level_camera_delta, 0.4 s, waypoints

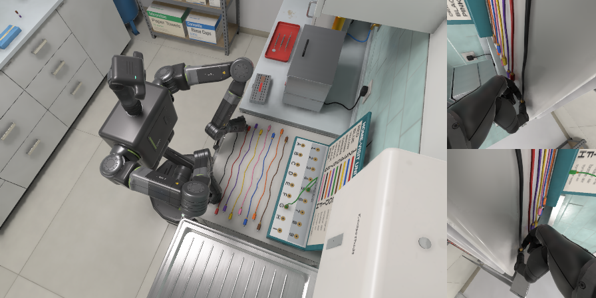R -157 1217 304, -44 57 -70, 89 13 -44, 2, tips 18 34 106, 18 59 107, 7 44 71, -10 40 63, -21 39 57. L -2 1217 740, 7 57 82, -97 -14 18, 1, tips 18 -35 106, 19 -59 108, 6 -43 72, -10 -40 64, -21 -39 57. Base. Camera 1222, -6 90 43, 100 7 0

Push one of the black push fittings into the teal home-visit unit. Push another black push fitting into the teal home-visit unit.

R500498500498500496498t503523485i505478485m500500495r500500495l501501497 L499499500500500495499t502477485i504522484m500500495r500500495l500500497 B500501500
